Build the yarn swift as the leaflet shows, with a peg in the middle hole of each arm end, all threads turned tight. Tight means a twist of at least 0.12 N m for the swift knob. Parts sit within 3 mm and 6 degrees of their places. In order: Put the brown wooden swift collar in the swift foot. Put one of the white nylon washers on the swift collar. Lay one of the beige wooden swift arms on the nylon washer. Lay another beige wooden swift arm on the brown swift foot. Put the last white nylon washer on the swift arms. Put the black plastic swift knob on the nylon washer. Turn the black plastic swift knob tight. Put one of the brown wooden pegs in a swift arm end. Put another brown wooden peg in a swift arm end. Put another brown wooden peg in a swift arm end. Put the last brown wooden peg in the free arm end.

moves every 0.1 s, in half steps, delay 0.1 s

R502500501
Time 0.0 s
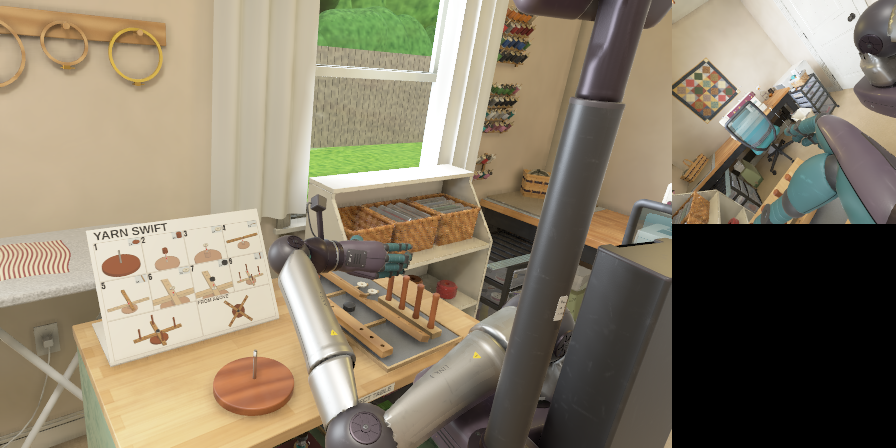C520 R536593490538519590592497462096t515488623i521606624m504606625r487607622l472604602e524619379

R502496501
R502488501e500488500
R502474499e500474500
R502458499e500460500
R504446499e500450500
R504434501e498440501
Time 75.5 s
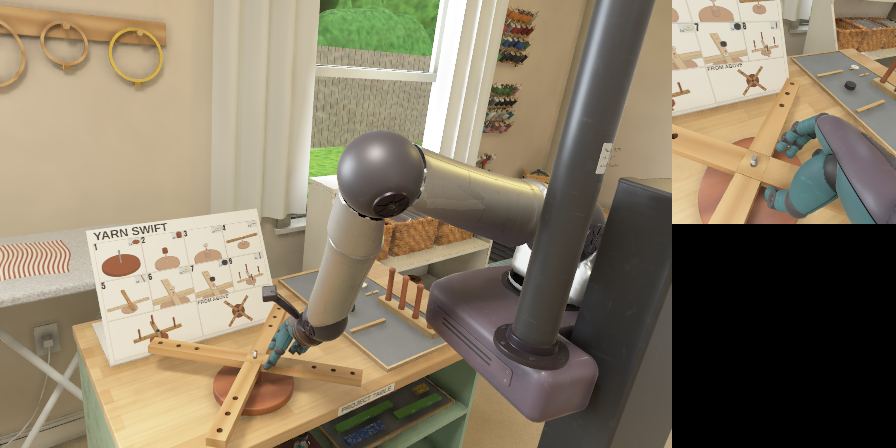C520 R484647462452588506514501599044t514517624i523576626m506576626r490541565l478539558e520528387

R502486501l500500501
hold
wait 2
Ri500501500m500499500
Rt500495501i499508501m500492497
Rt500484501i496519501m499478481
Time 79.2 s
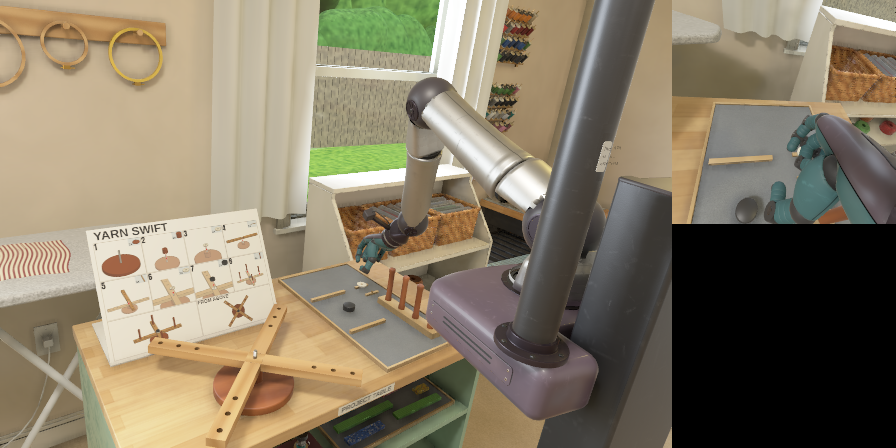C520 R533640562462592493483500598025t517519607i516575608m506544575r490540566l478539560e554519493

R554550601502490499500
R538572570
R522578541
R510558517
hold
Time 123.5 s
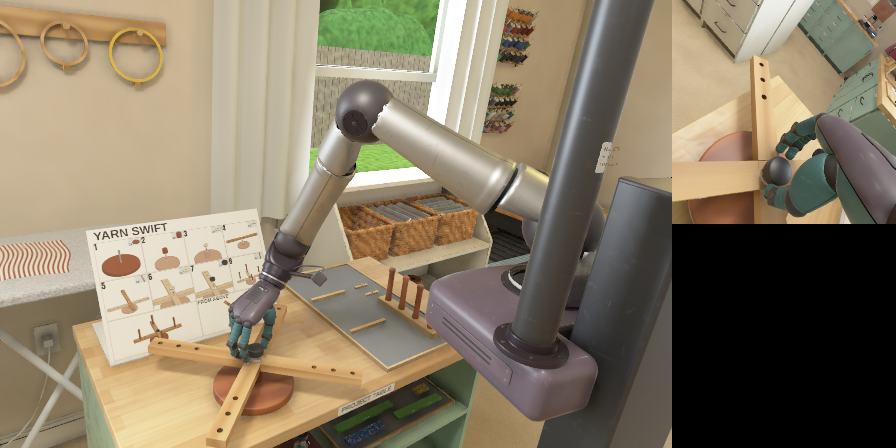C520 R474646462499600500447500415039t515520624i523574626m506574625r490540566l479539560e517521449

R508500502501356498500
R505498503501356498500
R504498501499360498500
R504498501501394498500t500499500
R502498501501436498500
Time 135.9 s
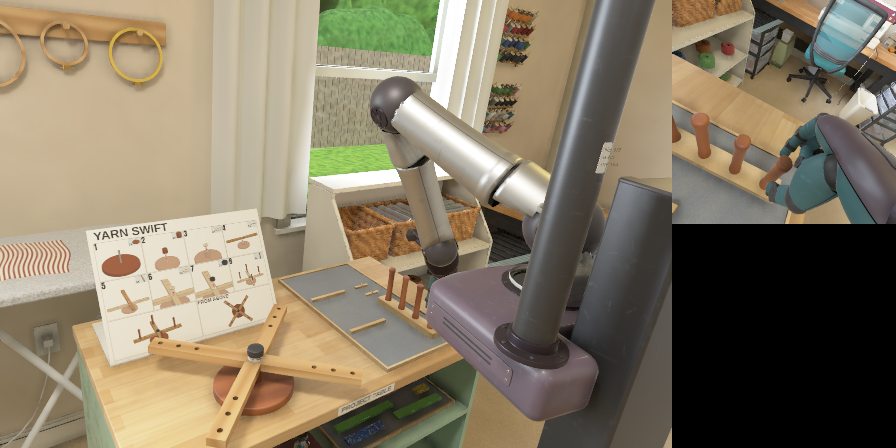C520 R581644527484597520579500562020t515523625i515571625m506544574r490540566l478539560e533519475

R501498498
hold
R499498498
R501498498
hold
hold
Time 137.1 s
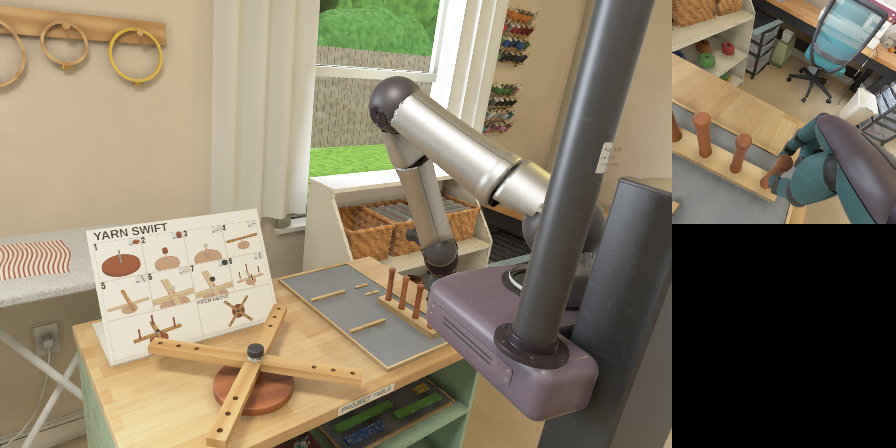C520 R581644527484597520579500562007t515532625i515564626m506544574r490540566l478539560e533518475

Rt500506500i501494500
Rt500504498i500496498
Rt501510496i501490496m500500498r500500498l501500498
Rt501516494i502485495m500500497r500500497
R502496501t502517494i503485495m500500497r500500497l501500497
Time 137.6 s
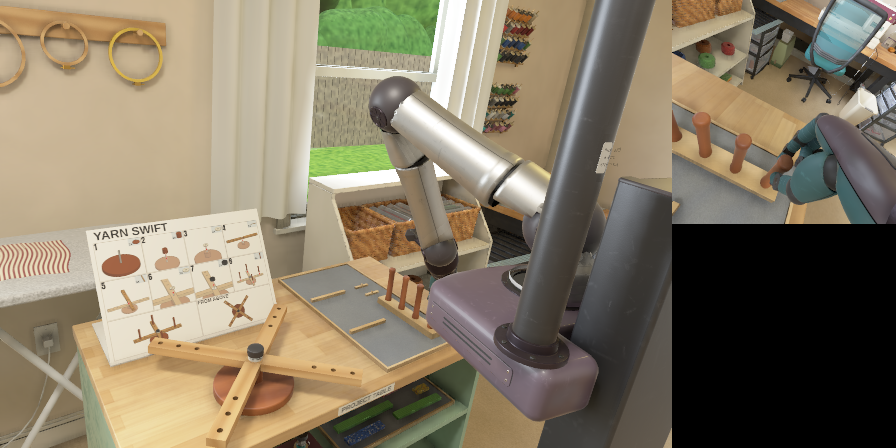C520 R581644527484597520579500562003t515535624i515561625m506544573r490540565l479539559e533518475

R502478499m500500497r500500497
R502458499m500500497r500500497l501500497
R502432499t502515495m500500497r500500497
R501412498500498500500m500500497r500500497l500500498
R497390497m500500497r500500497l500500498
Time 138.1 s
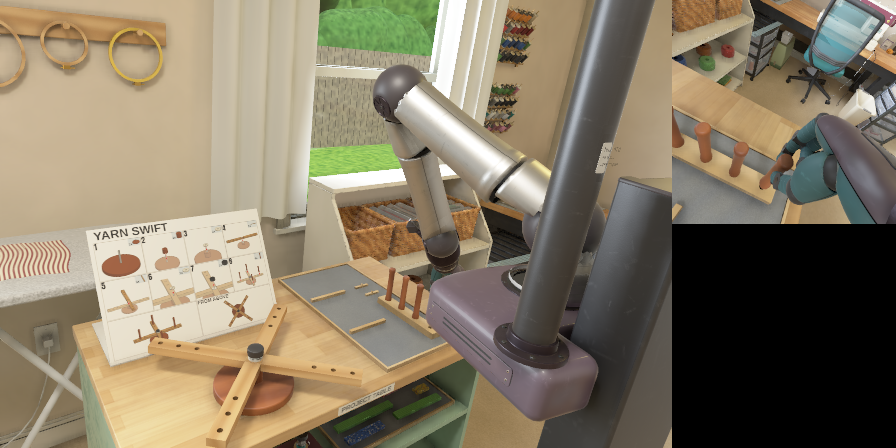C520 R581637527484597520579500562002t515536624i517561625m506544568r490540561l479539555e534513472

R489376493500496500500
R476370488500494500500m500500497r500501498l500501498
R461370484500490500500
R443380475500486500500
R424394468500482500500t503515495m500501498r499501499l500501499
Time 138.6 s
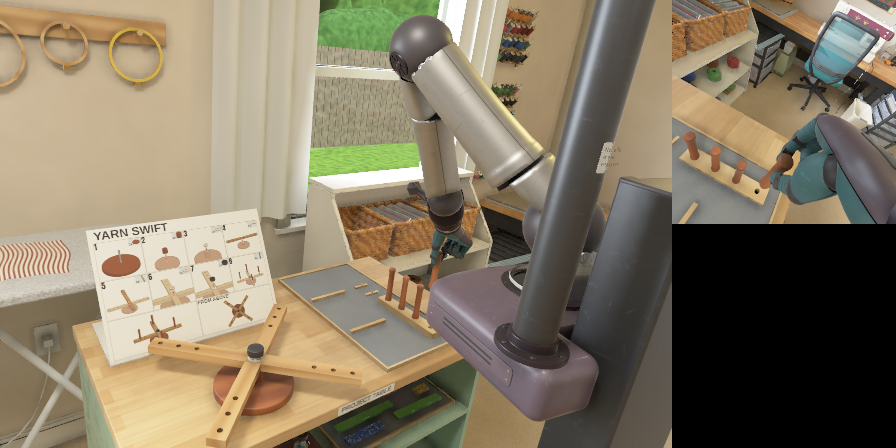C520 R576612525484597520576499565002t515536624i517561625m506544564r491541557l479540552e536494453

R403418460500478500500
R387440456500474500500
R378466452500472500500r500502499l500501499
R374484451499470502500
R372502450499470502500
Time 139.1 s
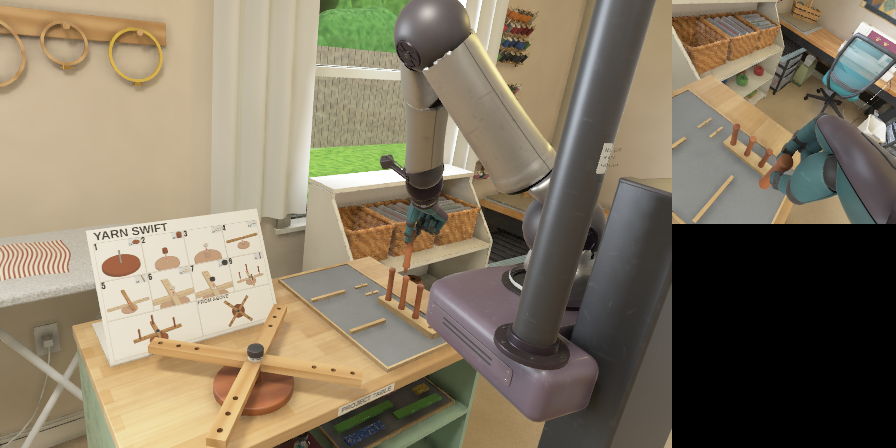C520 R555598517481597517564499577002t516535624i517561625m506545562r490542556l478542551e534489424

R372514450499470502500
R372524450500470500500e486524443
R372528450500470500500e485526448
R373530448500470500500e485528455
R375528449499470502500e484532457
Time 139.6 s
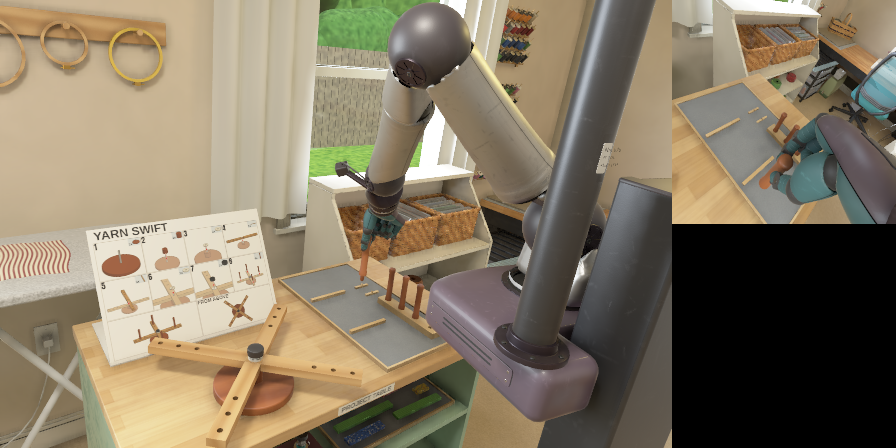C520 R528602507478597512546499589002t516535624i517561625m506545562r490543556l478542551e532494409

R374528451499470502500e483534461
R374528451499470502500
R372530450500470500500
R373530448500470500500
R372530450500470500500
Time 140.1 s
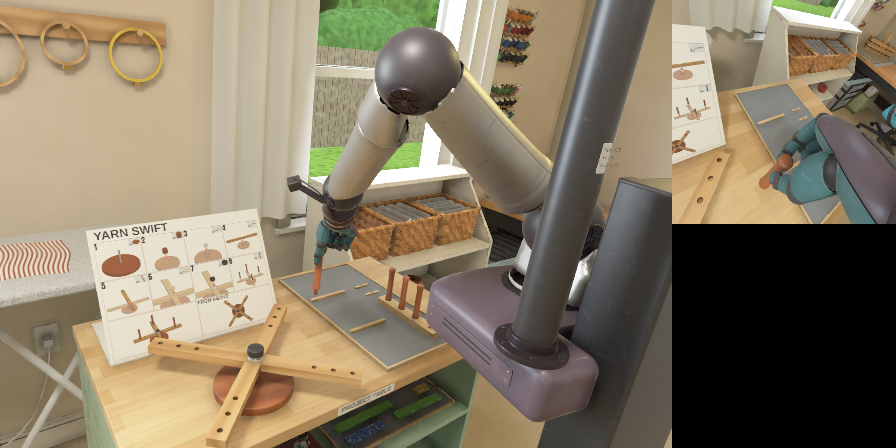C520 R501608497476597507527499596002t516535624i517561625m506545562r490543556l478542551e528501401

R374528451499470502500
R374528451499470502500
R374528451499468502500
R372528450499468502500
R372528450500470500500
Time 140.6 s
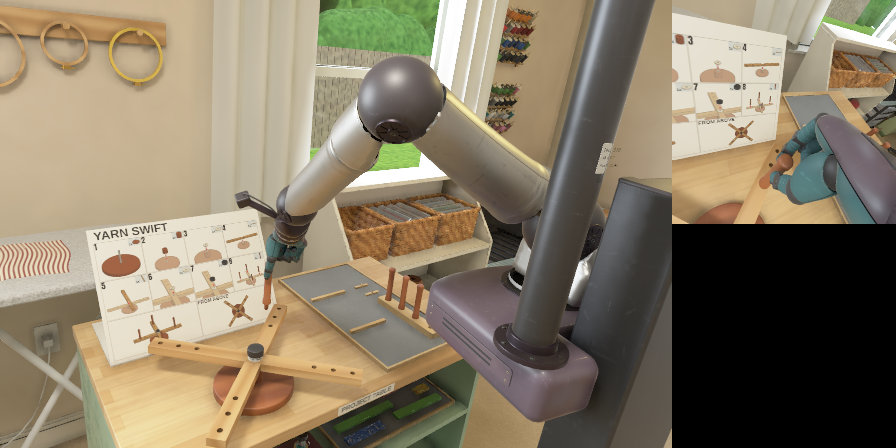C520 R475614487475597502506500600002t516535624i517561625m506545562r490543556l478542551e524509398

R372528450500470500500
R375528449500470500500
R380528452499472502500
R387526456499474502500t503516495
R408520464499478502500
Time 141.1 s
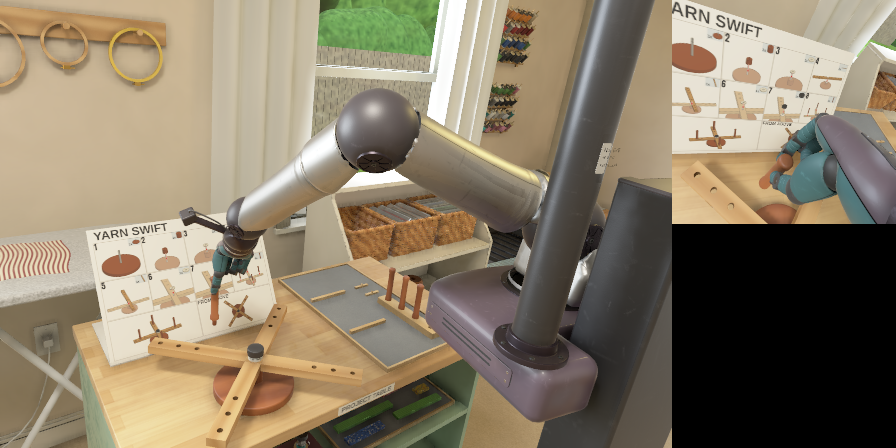C520 R449620477475597497485500599002t516535624i517561625m506545562r490543556l478542551e518519398

R431514472499482502500
R459508483
R480502491
R493500494
R499498498
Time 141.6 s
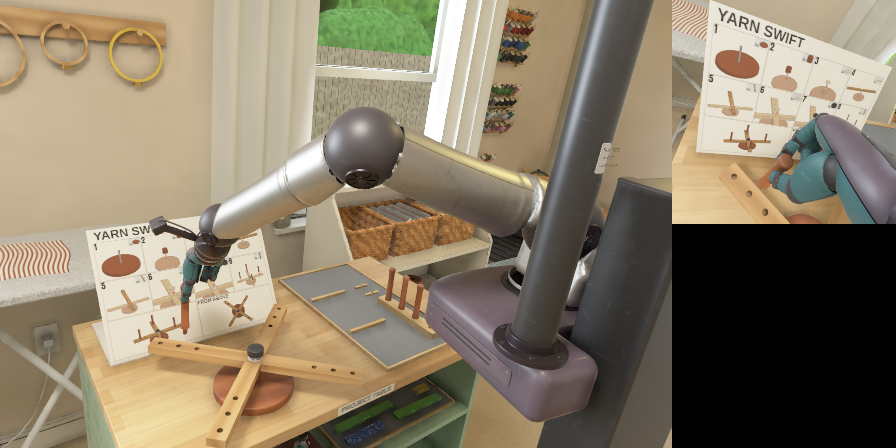C520 R437623473475597494476500597002t516536625i517561625m506545562r490543556l478542551e515525401

hold
R502498499500498500500
R502498499
hold
hold
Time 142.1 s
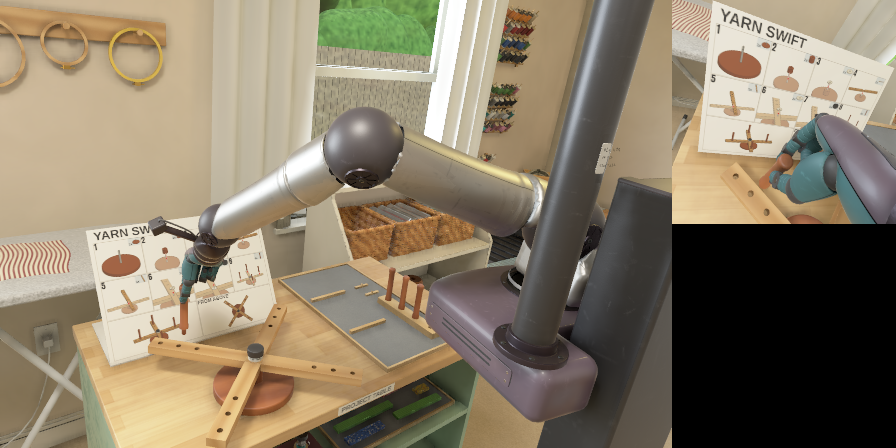C520 R436623472475597494475500597002t516536625i517561625m506545562r490543556l478542551e515525401

R498504483
R494512469
R494520467502500501500
R495524478
R500522492
R501516498
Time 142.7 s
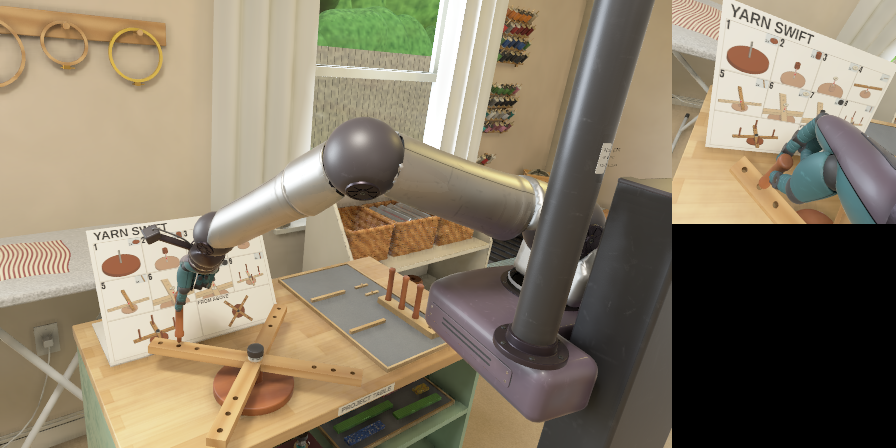C520 R435626468475597494475499597002t516536625i517561625m506545562r490543556l478542551e515528398

R500512500
R498510499
R498510499
R502512499
R504514499
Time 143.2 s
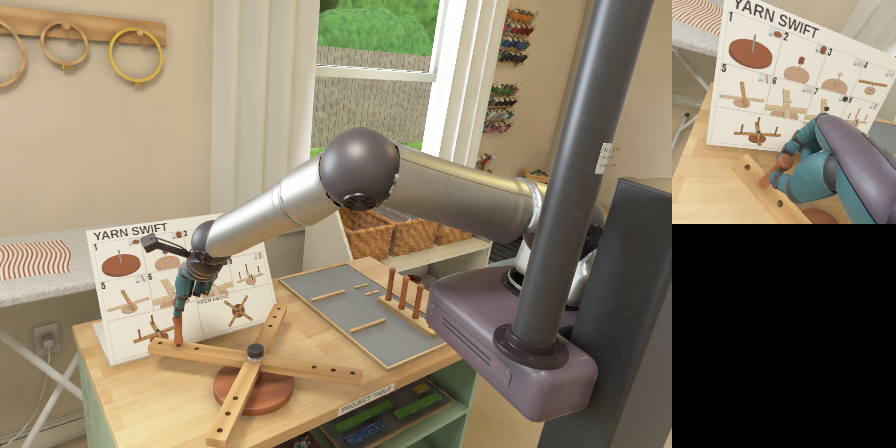C520 R434629468475597494475499597002t516536625i517561625m506545562r490543556l478542551e514531398

R506514500
hold
Rt504515495i501485495
hold
hold
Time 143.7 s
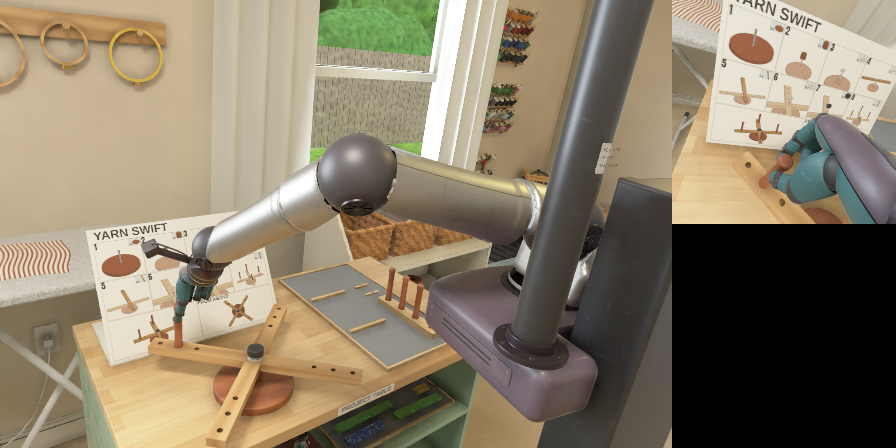C520 R435632468475597494475499597002t517535625i516561625m506545562r490543556l478542551e514533398

hold
Rt500512496i502489496
Rt499504499i500496499
Rt500499500i500501500
Rt500497500i500503500
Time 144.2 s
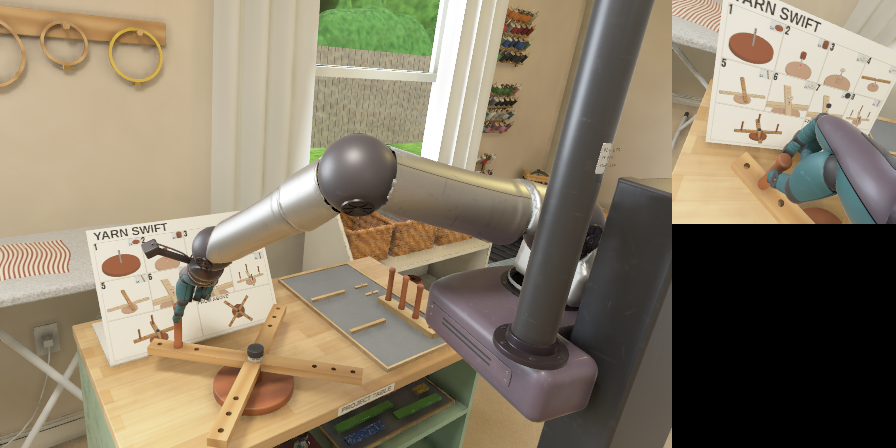C520 R435632468475597494475499597003t519535625i515561625m506545562r490543556l478542551e514533398

Rt500495500i500505500
Rt498487500i500511500m500499505r500498504l500498504
Rt497490500i499507500m500499504r500499504l500499503
Rm500499509r500498507l501498506
Rt498499499m500499507l501500503
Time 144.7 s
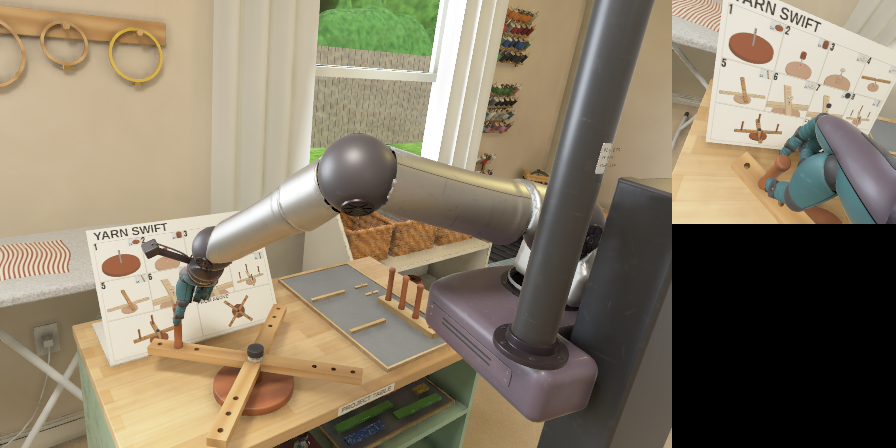C520 R435632468475597494475499597019t517524625i515571625m506544566r490541559l478540553e514533398

Rm500500506r500499505l500500503
R502494499r500500502l500500502
R502468499i500499500r500500502
R502438499m500500501
R508404502500502500500l500500501
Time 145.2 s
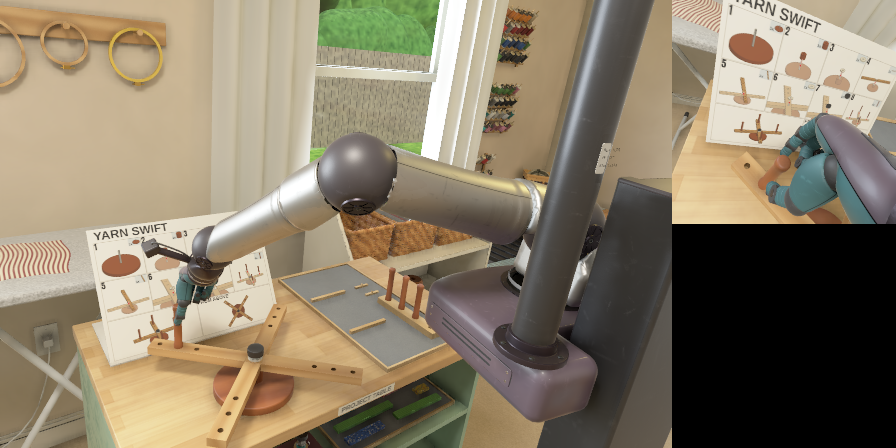C520 R435631468475597494475499597020t515523624i515571625m506543573r490540565l478540558e514532398

R521390507500504500500
R554412524500510500500
R589448540500518500500l501499501
R616482553500522500500
R627498558500524500500
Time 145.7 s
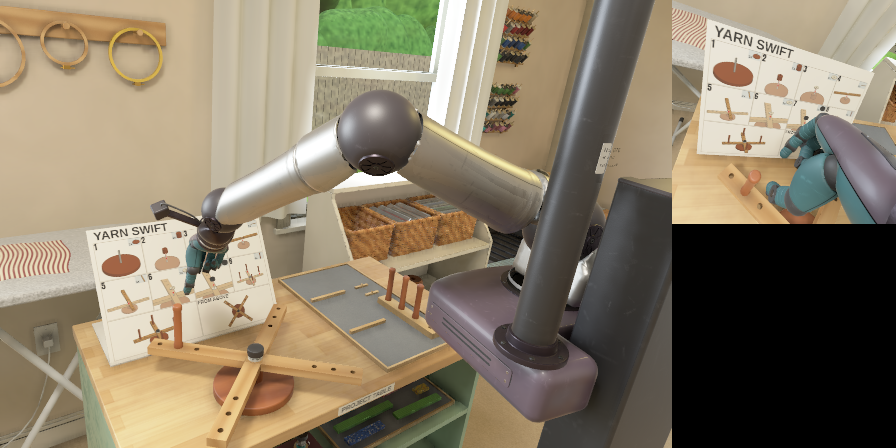C520 R441614471475597496479499598019t515523624i515571625m507543574r490540566l478539559e519518397

R633506560500526500500
R633510560500526500500
R633512560500526500500
R633510560501526498500
R633510560501526498500
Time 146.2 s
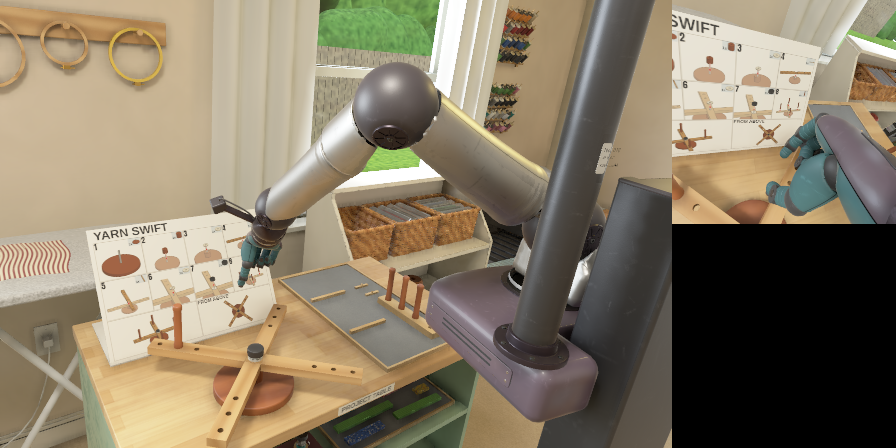C520 R467615483474597500497499600019t515523624i515571625m507543574r490540566l479539560e523511398

R633510560500526500500
R633510560500526500500
R633510560500526500500
R633510560500526500500
R633510560500526500500
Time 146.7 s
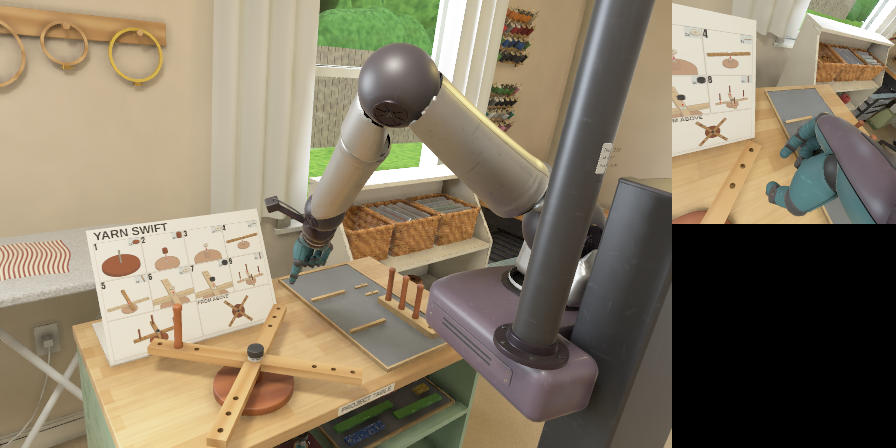C520 R494617496475597505515499599019t515523624i515571625m507543574r490540566l479539560e524505406

R633510560500526500500
R633510560500526500500
R633510560500526500500
R632510557500526500500
R632510557500526500500
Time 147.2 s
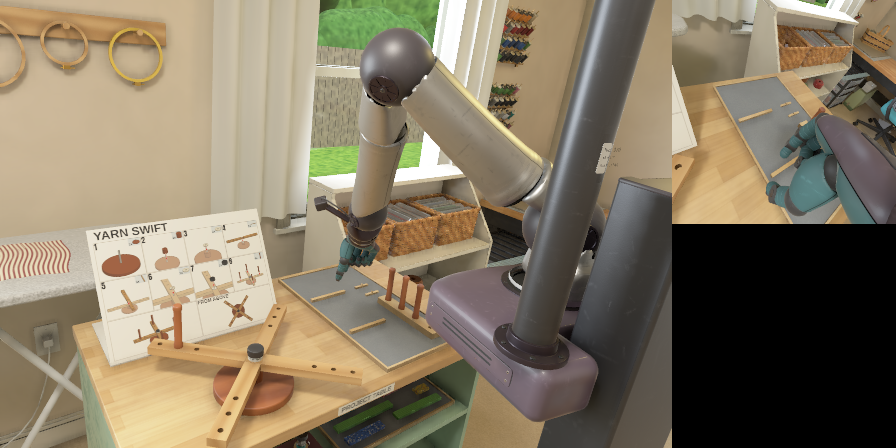C520 R521619508476597509533500594019t515523624i515571625m507543574r490540566l479539560e524501423

R634510558500526500500
R634510558500526500500
R633510560500526500500
R631510559500526500500
R633512560500526500500
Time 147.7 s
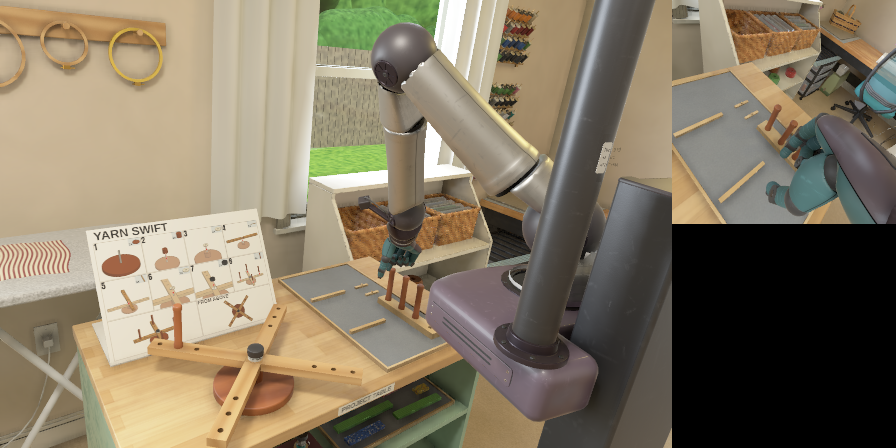C520 R548622520478597513550500587019t515523624i515571625m507543574r490540566l479539560e530498445

R631514559500526500500
R626522556500524500500
R599538542500520500500
R567554528e513552576
R536546513500508500500e498546547
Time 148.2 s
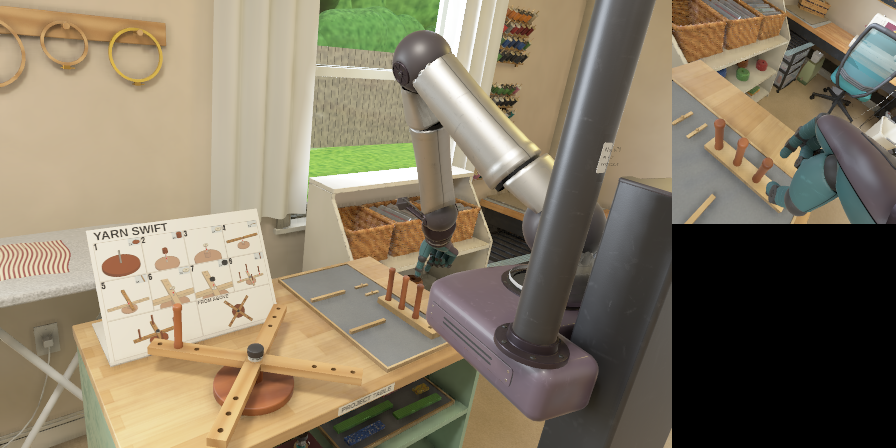C520 R573626532480597516564500577019t515523624i515571625m507543574r490540566l479539560e541500468

R517528505
hold
hold
hold
hold
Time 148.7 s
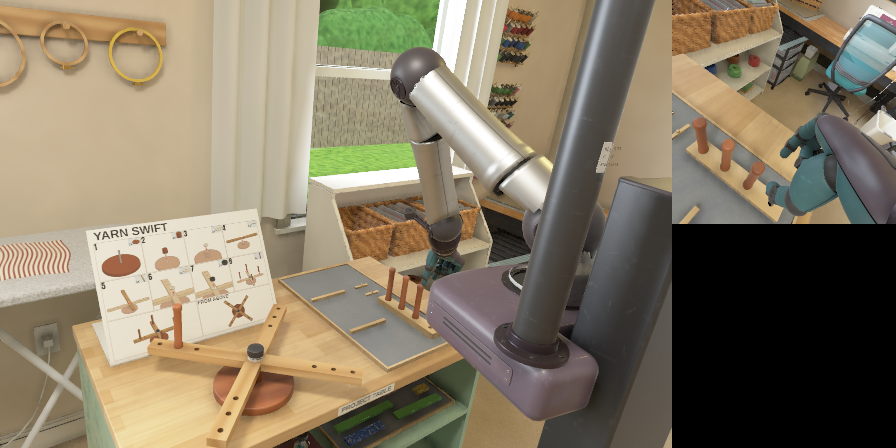C520 R577632534481597517567500575019t515523624i515571625m507543574r490540566l479539560e541506474

R497516505
R491532510
R486540513
R487538511
R489534510
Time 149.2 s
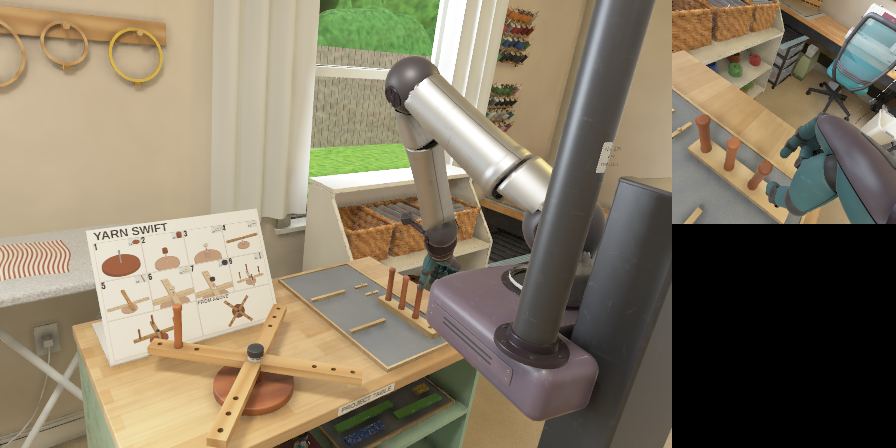C520 R576637536481597517567500575019t515523624i515571625m507543574r490540566l479539560e539510475

R492532508
R492532508
R492530508
R495522505
hold
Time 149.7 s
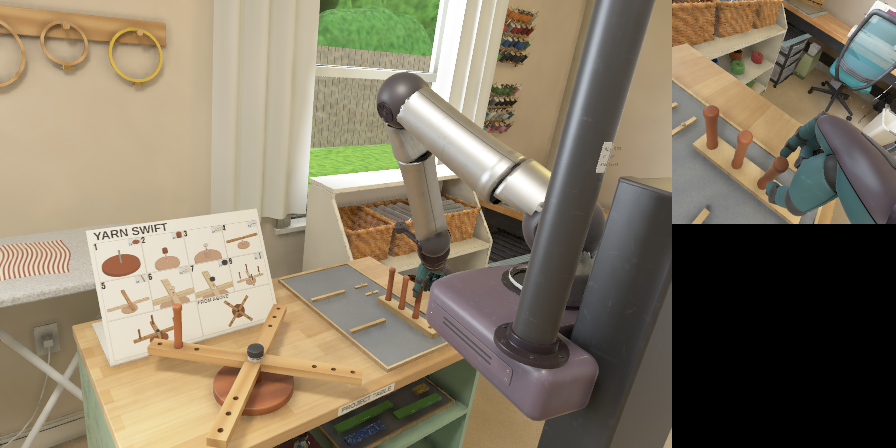C520 R573643538481597517567500575019t515523624i515571625m507543574r490540566l479539560e536517478

hold
hold
hold
Rt499504500i500495500
hold
Rt500504500i500494500
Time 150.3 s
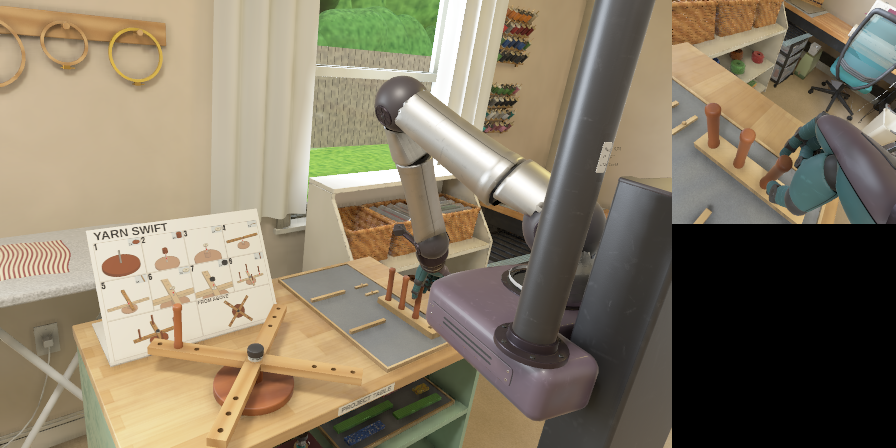C520 R573644538481597517567500575016t515524624i515568626m507543574r490540566l479539560e536518478

Rt500503500i500494500
Rt500503500i500494500
Rt500503500i501494500
Rt500503500i501494500
Rt500504500i501494500
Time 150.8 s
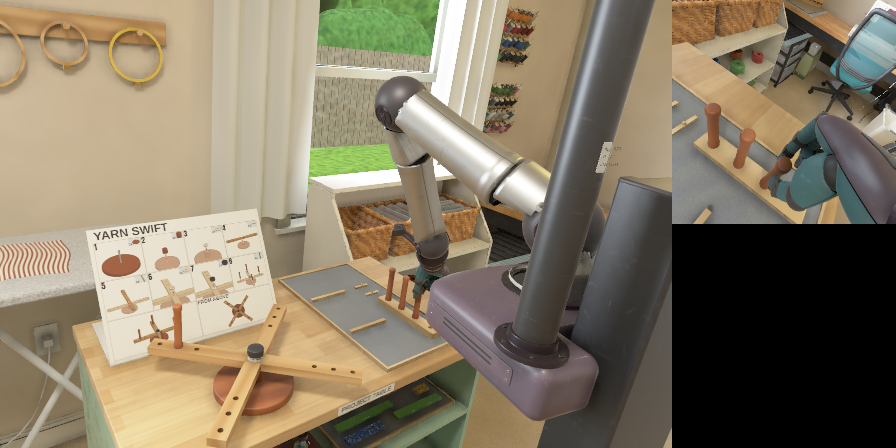C520 R573644538481597517567500575007t515529624i516560626m507543574r490540566l479539560e536518478

Rt500501500i500497500
Rt501505499i501494498r500500499l500500499
Rt501511497i502488495m500500497r500500497l500500498
Rt502516495i503485493l501500497
Ri502486494m500500497r500500497e503498503
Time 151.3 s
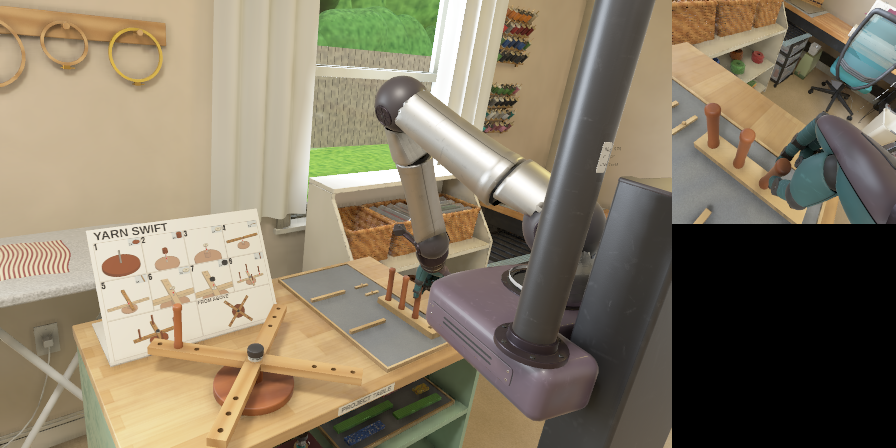C520 R573644538481597517567500575005t515530624i516556625m507543572r490540564l479539558e536518478

R502498501t501517495i502485494m500500497r500500497l501501497e519488513
Rt501516495m500500497r500500497e539478527
Rt502516495m500500497r500500497l500500498e550472532
Rm500500497r500500497l500500498e561472537
Re567472538
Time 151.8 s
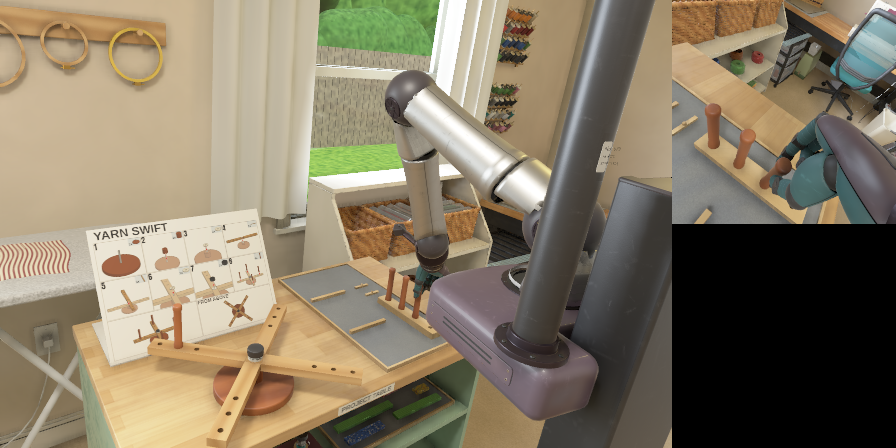C520 R573644538481597517567500575004t515531624i516557625m507544568r490540560l479539554e540515481

R502498499m500500497r500501498l500501498e572472540
Re582476544
Re588478544
R502488499m500501498r499501499l500501499e579474531
R502466501
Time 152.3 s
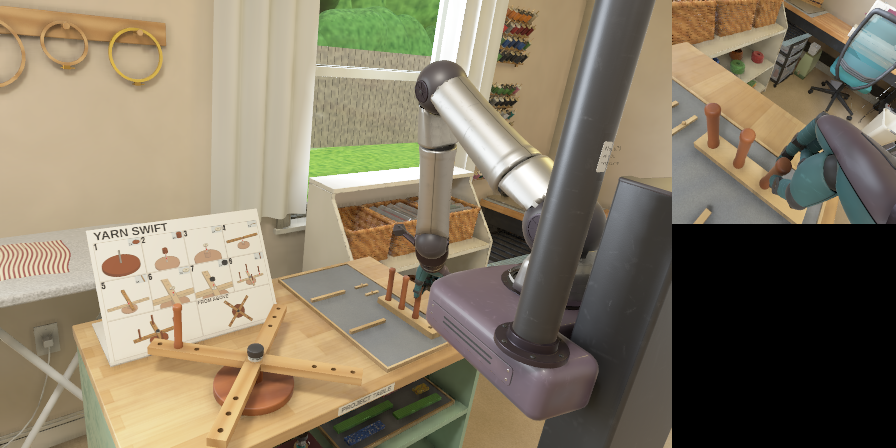C520 R573644538481597517567500575004t515531624i516557625m507544565r491541558l479540552e555510489

R502440499
R501416498r500501499l500501499
R498396493
R492376490500498500500
R485366479500496500500
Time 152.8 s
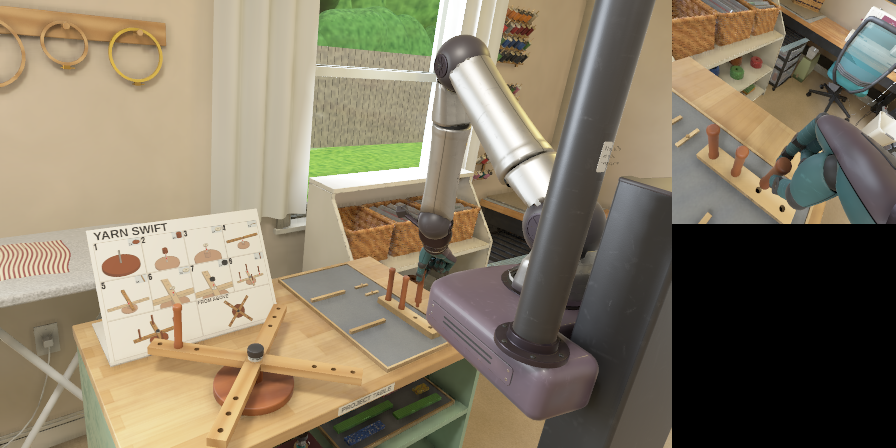C520 R573630538481597517567500575004t515531624i516557625m507545563r490542556l478542551e561498484

R474364466500494500500
R459374450500494500500
R443388433499492502500e499428355
R429412417499488502500e525436374
R419438405499486502500
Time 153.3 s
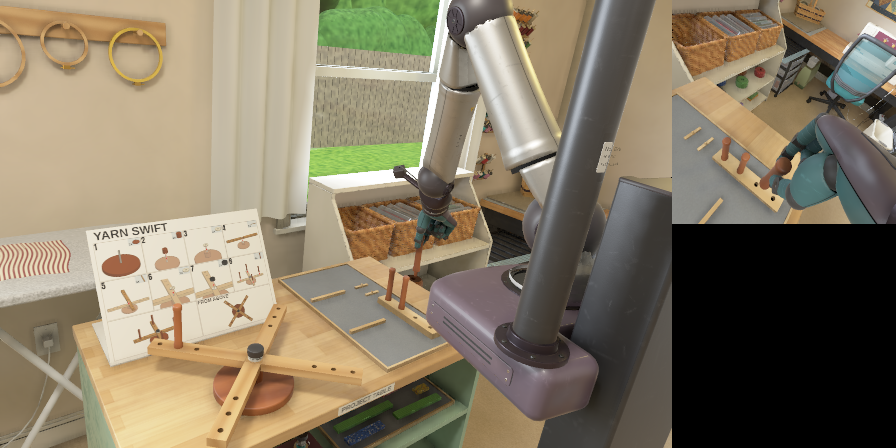C520 R565604529480597517563499577004t515531624i516557625m507545563r490542556l478542551e558480456

R414464395500484500500
R411486390498484499500
R409504389498484499500
R409518389500484500500
R409526389500484500500
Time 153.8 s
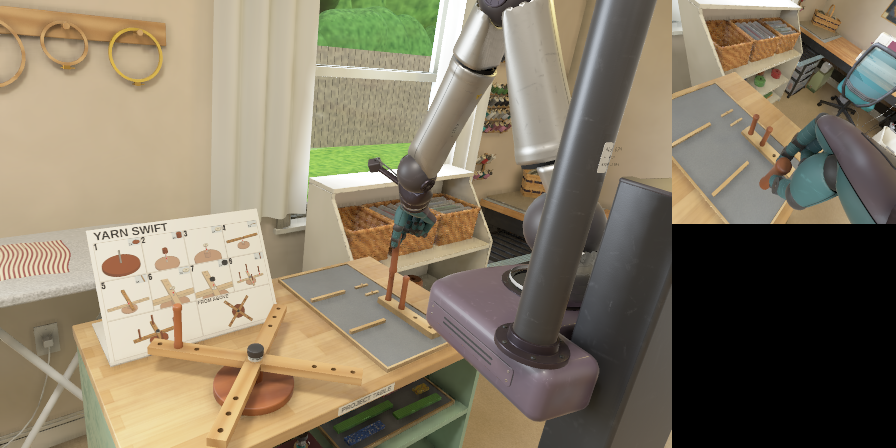C520 R546599508479597514554500584004t515531624i516557625m507545563r490542556l478542551e564472440

R409530389500484500500e460512465
R408530391500484500500e455516466
R408532391499484502500e451520465
R408532391498484501500e451522467
R409532389498484501500
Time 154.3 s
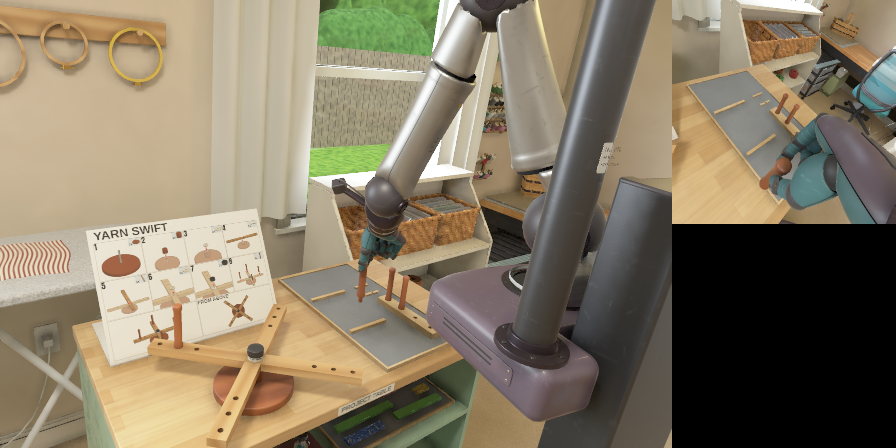C520 R527605486477597512545499589004t515531624i516557625m507545563r490542556l478542551e556475433

R409532389498484499500
R409532389500484500500
R408532391500484500500
R408530391499484502500
R408530391499484502500e450540460
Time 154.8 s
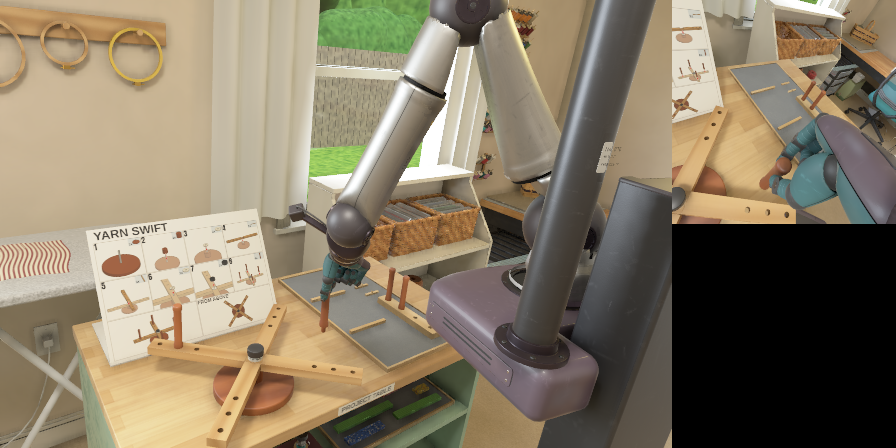C520 R507612464476597510535499594004t515531624i516557625m507545563r490542556l478542551e545480426

R409530389499484502500e451542456
R409532389498484499500e450546456
R409532389498484499500
R410532394500484500500
R415530397499484502500
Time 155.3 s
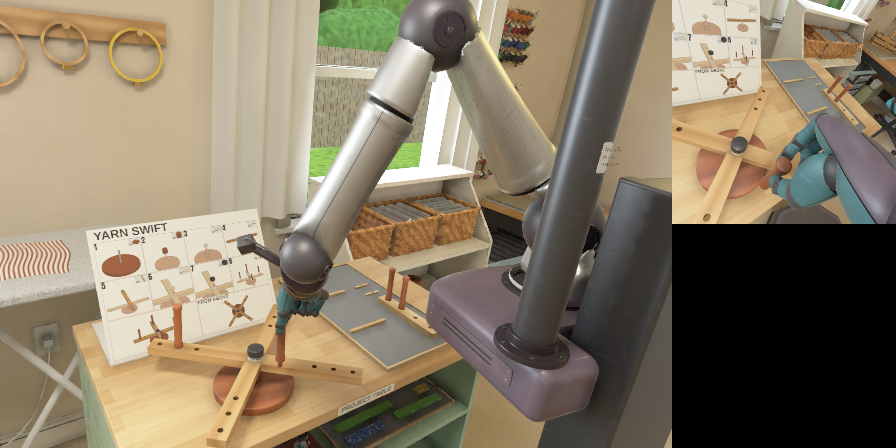C520 R488618442476597506524500597004t515531624i516557625m507545563r490542556l478542551e535489418

R426526410499486502500
R442520429499490502500
R461512451
R477506471500496500500
R489502485
